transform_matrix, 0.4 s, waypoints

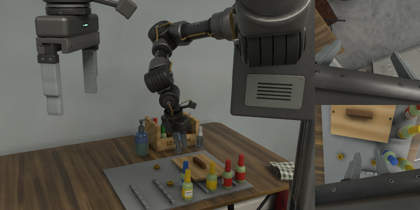R 313 -287 916, -17 -25 -95, -82 57 0, 29. L 368 445 1300, 0 0 -100, 0 100 0, 110. Base. Camera 127 914 1441, 22 -93 -29, -97 -23 0
right matrix: -0.539 -0.824 -0.175 0.313 -0.784 0.567 -0.255 -0.287 0.309 0.000 -0.951 0.916; gripper: 0.029
left matrix: -1.000 0.000 0.000 0.368 0.000 1.000 0.001 0.445 0.000 0.001 -1.000 1.300; gripper: 0.110
base: 0.000 0.000 0.000

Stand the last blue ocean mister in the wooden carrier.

right matrix: -0.477 -0.858 -0.191 0.285 -0.796 0.514 -0.320 -0.223 0.373 -0.001 -0.928 0.902
left matrix: -1.000 0.000 0.000 0.368 0.000 1.000 0.000 0.445 0.000 0.000 -1.000 1.300
